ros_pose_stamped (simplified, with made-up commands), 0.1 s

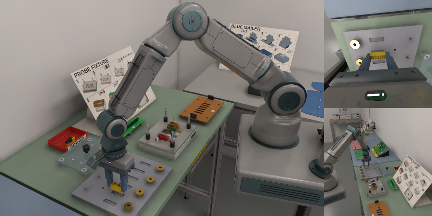R 527 270 54, 0 1 -100, 97 -23 0, 43. Base. Camera 204 920 725, 23 -84 -48, -97 -26 0
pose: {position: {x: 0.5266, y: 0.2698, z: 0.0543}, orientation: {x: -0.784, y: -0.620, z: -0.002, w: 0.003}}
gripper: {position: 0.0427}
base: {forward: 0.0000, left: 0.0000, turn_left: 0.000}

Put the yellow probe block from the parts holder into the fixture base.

pose: {position: {x: 0.5205, y: 0.2434, z: 0.0831}, orientation: {x: -0.785, y: -0.620, z: -0.002, w: 0.003}}
gripper: {position: 0.0329}
